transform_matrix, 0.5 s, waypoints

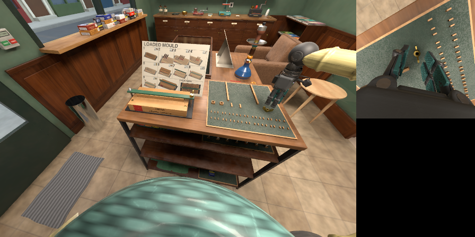R 689 -436 79, -6 -6 -100, -70 72 0, 40. Camera 128 9 492, 66 9 -74, 13 -99 0
matrix: -0.716 -0.695 -0.060 0.689 -0.692 0.719 -0.063 -0.436 0.087 -0.003 -0.996 0.079; gripper: 0.040

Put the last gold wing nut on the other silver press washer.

matrix: -0.379 -0.925 0.004 0.686 -0.925 0.379 -0.008 -0.433 0.006 -0.007 -1.000 0.079
